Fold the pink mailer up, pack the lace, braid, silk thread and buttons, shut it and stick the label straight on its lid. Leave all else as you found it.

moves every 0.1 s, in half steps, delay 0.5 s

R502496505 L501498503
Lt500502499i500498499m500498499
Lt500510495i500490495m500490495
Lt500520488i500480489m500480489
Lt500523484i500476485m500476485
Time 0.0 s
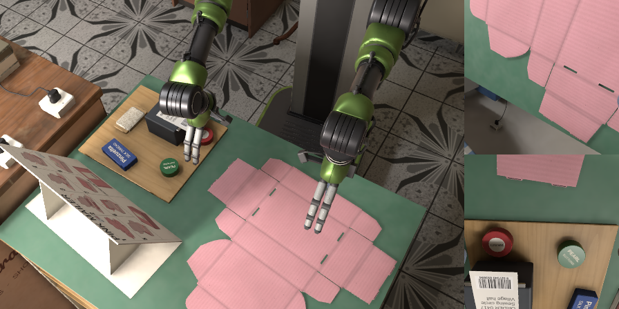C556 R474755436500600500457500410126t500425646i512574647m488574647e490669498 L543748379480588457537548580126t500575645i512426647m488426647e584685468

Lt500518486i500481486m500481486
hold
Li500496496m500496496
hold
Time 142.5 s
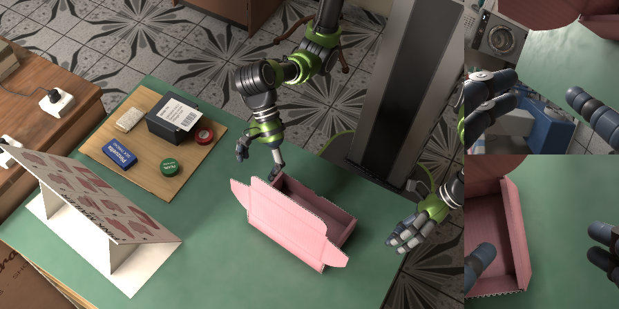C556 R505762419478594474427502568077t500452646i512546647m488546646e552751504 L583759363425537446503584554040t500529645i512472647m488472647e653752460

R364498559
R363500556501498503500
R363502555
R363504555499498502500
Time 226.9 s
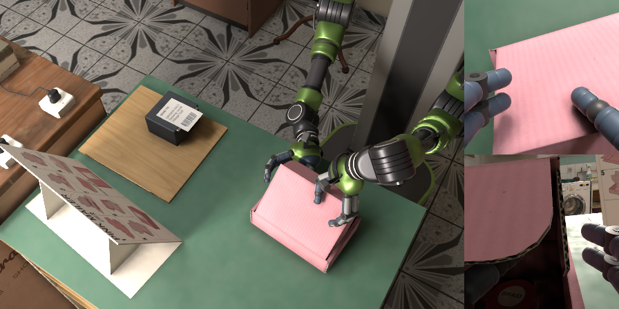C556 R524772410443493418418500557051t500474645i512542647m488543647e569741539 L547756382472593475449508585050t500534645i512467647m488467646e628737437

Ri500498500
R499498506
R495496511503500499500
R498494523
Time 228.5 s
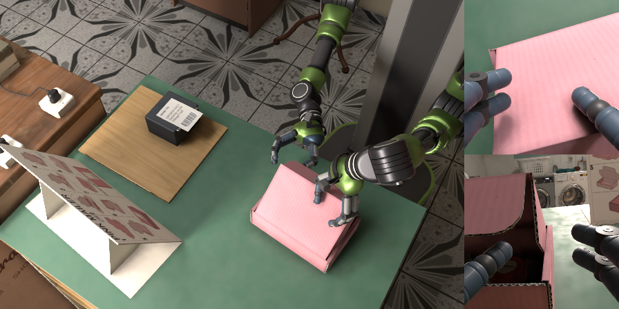C556 R527770426445501417417500555050t500466645i512533647m488534646e575738554 L547756382472593475449508585051t500535646i512467647m488467646e628737437

L521542522
L516538518
hold
hold
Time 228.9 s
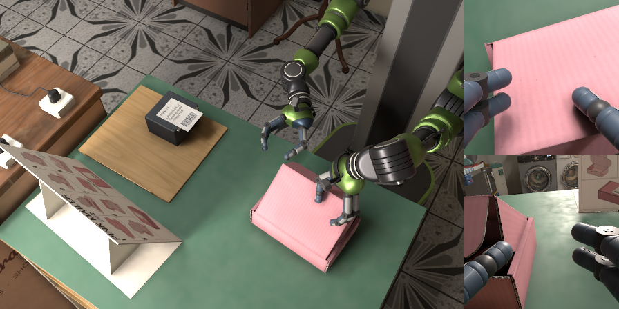C556 R521767433448514416415500553050t500466645i512533647m488534646e584736557 L549759384472593475449507585051t500535646i512467647m488467646e629738439

L503504503t500499500
hold
hold
R484490497511500490500t500495500i500504500m500504500 L499480497500496500500
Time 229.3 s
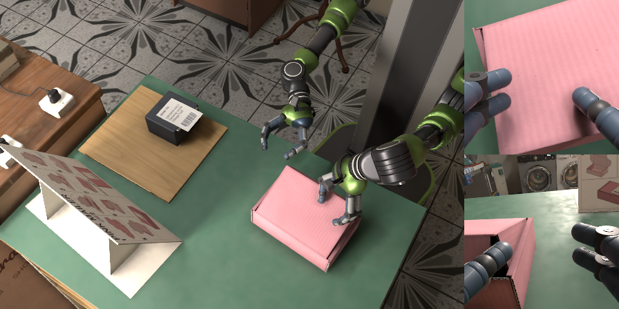C556 R521767433448514416415500553050t500466645i512533647m488534646e584736557 L551765387472593475449508585051t500535646i512467647m488467646e634739444

R465482491521498477500t500487500i500513500m500512500 L494460493500492500500
R448474488530498467500t500479500i500521500m500520500 L486446483
R442474487534500465500t500475500i500525500m500525500 L480444476
R440476488536500464500t500482500 L475448469500498500500
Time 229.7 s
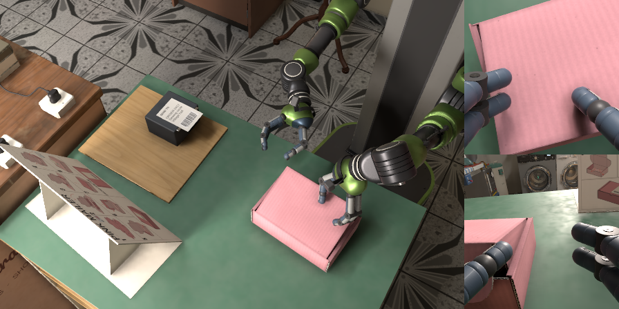C556 R521767433448514416415500553050t500466645i512533647m488534646e584736557 L552766388472593475449507585050t500534645i512467647m488467646e635740445

R441476489536500464500 L474450466
R442476487539500463500 L473452463
R443476481538500464500 L474454466497500501500
R448480465538500464500 L486458487488510501500
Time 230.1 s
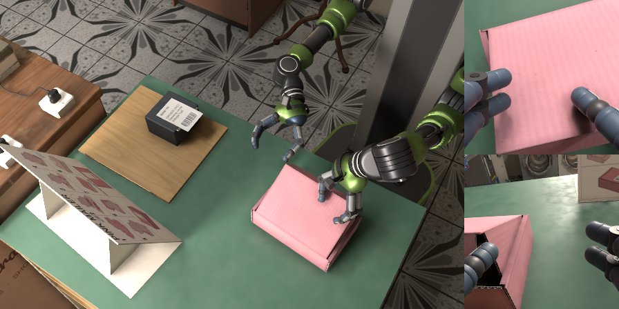C556 R516765432452528417414504552082t500450645i512549647m488549647e583737553 L551761386473593474446507584050t500534645i512467647m488467646e633739443

R454486446537500466500 L499460513478520501500
R465496416538500469500 L511462534471526502500
R478504389538498473500 L516466542466530502500
R489510370538498475500 L517468545466530502500
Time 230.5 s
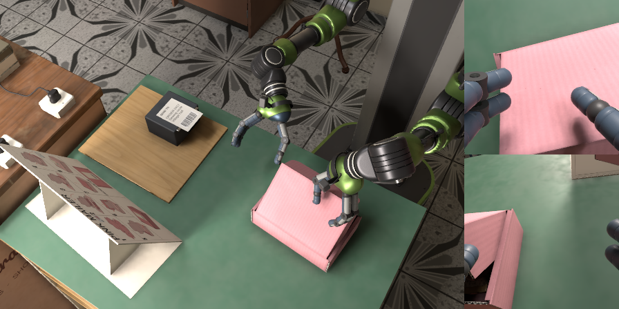C556 R507762429460553425416511553109t500436645i512562647m488562647e577740543 L546753381473593474445507583050t500534646i512467647m488467646e627737437

R494514359537498477500i500501500 L518472543464532501500
R501516358536498479500 L518476543466532502500
R512516361532496482500 L520480544464532501500
R540518373528490486500 L519488546466530502500
